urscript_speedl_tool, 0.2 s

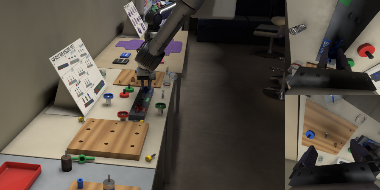R 69 514 2051, 0 100 0, 45 0 -89, 94. L 31 654 1800, 0 100 1, -99 0 -11, 25. Base. Camera 701, 1 36 93, 100 -2 0

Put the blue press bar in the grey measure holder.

speedl(in_tool([0.000, 0.000, 0.000, 0.00, 0.00, 0.00]), a=5) # right
rq_move(0) # right
speedl(in_tool([0.000, 0.000, 0.000, 0.00, 0.00, 0.00]), a=5) # left
rq_move(145) # left
set_base([0.000, 0.000, 0.00])
